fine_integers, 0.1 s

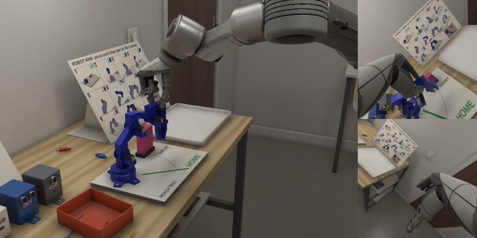R 498 -360 302, 0 0 -100, 96 29 0, 104, tips 9 -10 133, 25 112 135, 6 113 135, -11 113 131. L 608 393 190, 1 1 -100, -98 18 -1, 8, tips 16 -33 134, 17 -66 135, 7 -49 68, -11 -46 60. Camera 52 1268 545, 45 -81 -36, -87 -48 0
49764,-36005,30226,18697,25205,59,10370,877,-990,13309,2486,11225,13492,648,11268,13534,-1136,11308,13134,60787,39325,18951,-19989,24075,12,818,1565,-3273,13382,1700,-6569,13548,742,-4854,6790,-1072,-4622,6047

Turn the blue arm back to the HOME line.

49818,-36063,30177,18699,25213,65,10370,878,-985,13311,2491,11221,13493,655,11266,13535,-1140,11305,13136,58680,39945,18973,-17977,25729,31,0,1637,-4365,13110,1861,-5488,13221,735,-4809,6813,-1068,-4543,6110
